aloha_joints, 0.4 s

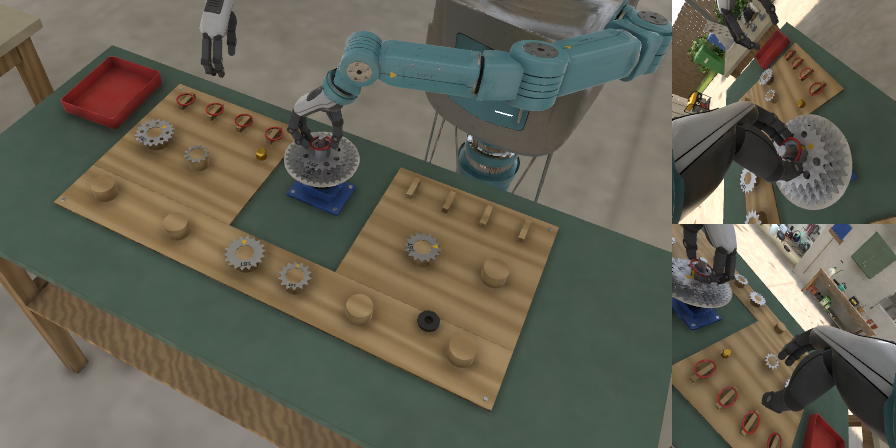R joints 110 80 -81 97 95 -70 -2, 528 -431 188, 0 0 -100, 94 34 0, 56, tips 15 11 124, 24 82 125, 6 82 125. L joints 113 -13 -95 49 103 -63 -9, 553 -160 141, 1 17 -99, -33 93 16, 38, tips 15 -21 125, 24 -73 126, 6 -73 125. Torso joints 216. Base. Camera 1214 363 960, -50 -36 -79, -61 80 2
[1.969, -0.234, -1.653, 0.862, 1.803, -1.103, -0.165, 0.39, 0.015, -0.021, 0.125, 0.024, -0.073, 0.126, 0.006, -0.073, 0.125, 1.927, 1.403, -1.421, 1.694, 1.665, -1.213, -0.043, 0.58, 0.015, 0.011, 0.124, 0.024, 0.082, 0.125, 0.006, 0.082, 0.125, 0.216, 0.000, 0.000, 0.000]

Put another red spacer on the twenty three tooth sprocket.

[1.962, -0.201, -1.651, 0.909, 1.794, -1.079, -0.150, 0.24, 0.016, -0.024, 0.124, 0.024, -0.071, 0.125, 0.006, -0.072, 0.125, 1.927, 1.403, -1.421, 1.694, 1.664, -1.214, -0.043, 0.58, 0.015, 0.011, 0.124, 0.024, 0.082, 0.125, 0.006, 0.083, 0.125, 0.216, 0.000, 0.000, 0.000]
